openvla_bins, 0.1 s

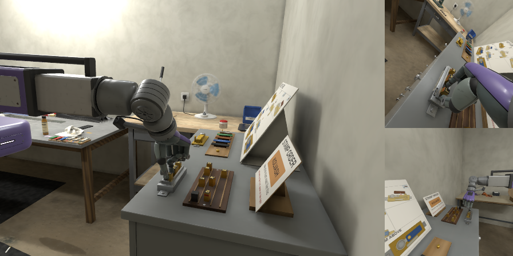R -61 116 627, 2 97 22, 29 -22 93, 8, tips 15 28 122, 16 68 123, 7 34 82, -8 30 72, -18 31 64. Base. Camera 1260, 4 -97 -24

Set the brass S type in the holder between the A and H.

128 127 128 128 128 128 26 128 128 128 128 128 128 128 128 128 128 128 128 128 128 128 128 128 128
